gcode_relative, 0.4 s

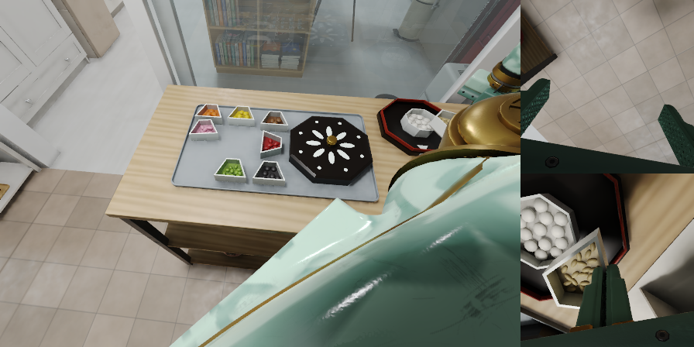R 120 -720 114, 0 1 -100, -100 -3 0, 2. L 342 384 121, 0 0 -100, 0 100 0, 110. Base. Camera 138 -45 549, 40 -34 -85, -65 -76 0

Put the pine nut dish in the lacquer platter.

T1 G91 G1 X-22.4 Y-31.8 Z-21.4 A-0.1 B0.0 C-2.5 S0.0
